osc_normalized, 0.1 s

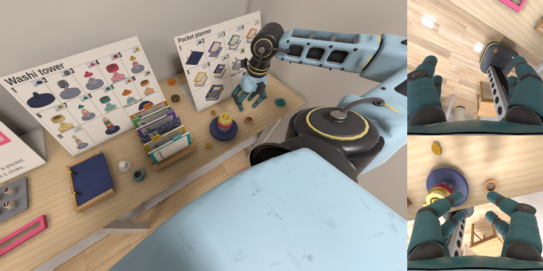R 310 -425 126, 1 1 -100, -38 -93 -1, 36, tips 19 -26 131, 19 26 131, -19 26 131, -19 -25 131. L 267 432 249, -1 0 -100, 34 -94 -1, 112, tips 19 66 131, 19 -66 131, -19 -66 131, -19 66 131. Base. Head -40 59. Camera 103 -44 557, 40 -33 -85, -64 -77 0

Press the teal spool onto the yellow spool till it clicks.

[-0.035, -0.142, -0.038, 0.001, 0.004, 0.001, 0.36, 0.000, -0.013, 0.004, 0.000, 0.017, 0.007, 0.000, 0.014, 0.007, 0.000, -0.012, 0.001, 0.000, 0.000, 0.000, 0.000, 0.000, 0.000, -1.00, 0.000, 0.000, 0.000, 0.000, 0.000, 0.000, 0.000, 0.000, 0.000, 0.000, 0.000, 0.000, 0.000, 0.000, 0.000, 0.000, 0.000]
